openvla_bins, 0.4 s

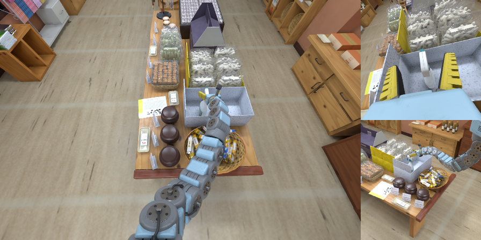R 185 -178 922, -5 -52 85, 100 -6 2, 92. Base. Camera 1046, 0 -48 -88

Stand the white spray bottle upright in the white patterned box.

127 126 85 128 120 112 255 128 128 128
